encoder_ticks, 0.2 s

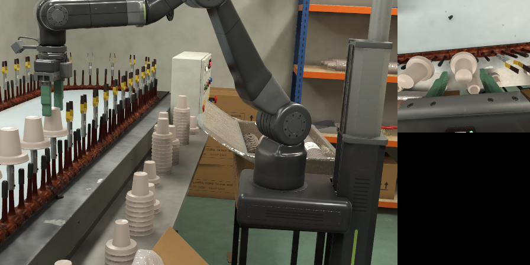R joints -29 44 51 0 85 29, 632 240 202, 0 0 -100, 0 -100 0, 66. Torso joints 436. Base. Camera 156 1491 454, 9 -97 -22, -99 -10 5
1720,2545,2630,2047,3017,2376,66,436,0,0,2048

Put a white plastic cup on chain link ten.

1706,2499,2696,2047,2997,2390,66,436,0,0,2048
